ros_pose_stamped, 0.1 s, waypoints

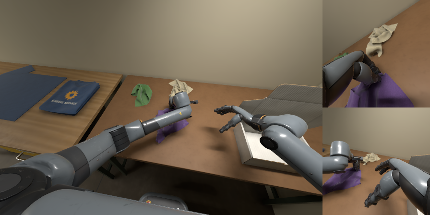R 487 -219 166, 4 58 -82, 100 4 8, 89, tips 16 -6 124, 28 100 125, 6 100 125, -17 100 121. L 654 -6 18, 0 -1 -100, -94 -35 1, 0, tips 16 -36 125, 24 -51 125, 6 -52 126, -13 -48 121. Base. Head 9 49. Camera 126 11 624, 65 10 -75, 15 -99 0
right_pose: {position: {x: 0.4870, y: -0.2193, z: 0.1657}, orientation: {x: -0.654, y: -0.694, z: -0.235, w: 0.191}}
right_gripper: {position: 0.0895}
right_thumb: {thumb_x: 0.0164, thumb_y: -0.0062, thumb_z: 0.1238}
right_index: {index_x: 0.0284, index_y: 0.0998, index_z: 0.1251}
right_middle: {middle_x: 0.0056, middle_y: 0.0997, middle_z: 0.1247}
right_ring: {ring_x: -0.0174, ring_y: 0.1003, ring_z: 0.1215}
left_pose: {position: {x: 0.6545, y: -0.0064, z: 0.0180}, orientation: {x: 0.820, y: -0.572, z: 0.000, w: 0.003}}
left_gripper: {position: 0.0000}
left_thumb: {thumb_x: 0.0160, thumb_y: -0.0361, thumb_z: 0.1251}
left_index: {index_x: 0.0238, index_y: -0.0512, index_z: 0.1251}
left_middle: {middle_x: 0.0056, middle_y: -0.0523, middle_z: 0.1259}
left_ring: {ring_x: -0.0126, ring_y: -0.0479, ring_z: 0.1210}
base: {forward: 0.0000, left: 0.0000, turn_left: 0.000}
head: {pan: 0.151, tilt: 0.852}

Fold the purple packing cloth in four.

right_pose: {position: {x: 0.4879, y: -0.2189, z: 0.1652}, orientation: {x: -0.654, y: -0.694, z: -0.235, w: 0.191}}
right_thumb: {thumb_x: 0.0166, thumb_y: -0.0058, thumb_z: 0.1238}
right_index: {index_x: 0.0289, index_y: 0.0997, index_z: 0.1251}
right_middle: {middle_x: 0.0056, middle_y: 0.0996, middle_z: 0.1247}
right_ring: {ring_x: -0.0171, ring_y: 0.0993, ring_z: 0.1210}
left_pose: {position: {x: 0.6452, y: 0.0010, z: 0.0392}, orientation: {x: 0.818, y: -0.576, z: -0.004, w: 0.001}}
left_thumb: {thumb_x: 0.0191, thumb_y: -0.0622, thumb_z: 0.1154}
left_index: {index_x: 0.0228, index_y: -0.0379, index_z: 0.1199}
left_middle: {middle_x: 0.0056, middle_y: -0.0434, middle_z: 0.1218}
left_ring: {ring_x: -0.0131, ring_y: -0.0483, ring_z: 0.1210}
head: {pan: 0.160, tilt: 0.851}
